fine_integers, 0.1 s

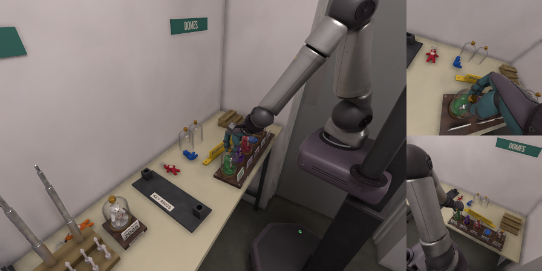R 379 250 991, 2 10 -99, 96 -27 0, 16, tips 16 28 125, 24 59 126, 7 60 124, -10 41 61, -22 40 55. Base. Camera -43 797 1499, 62 -57 -54, -68 -73 0
37891,24994,99104,-24499,-18521,-1269,1574,1602,2833,12455,2360,5853,12559,670,5963,12396,-964,4096,6094,-2171,4012,5488,0,0,0

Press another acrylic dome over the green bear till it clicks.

37765,24980,99935,-24481,-18508,-1157,69,1644,3549,12377,2303,5609,12493,660,5860,12489,-968,4058,6115,-2152,4015,5474,-1,0,0
